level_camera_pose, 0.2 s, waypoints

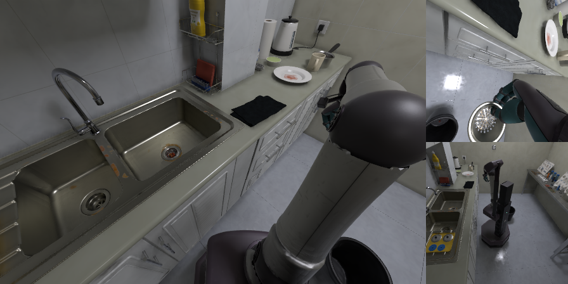R 475 432 444, 40 83 -39, -7 45 89, 0, tips 15 40 125, 22 52 122, 5 52 122, -10 40 66, -21 39 59. Base. Head 2 48. Camera 1335, 0 74 67, 100 0 0
R619608361540583461493545589000t500500500i500500500m500500500r500500500l500500500 B500500500 E500500

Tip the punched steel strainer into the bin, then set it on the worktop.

R605603371534586462488544589000t501514495i500494498m500495497
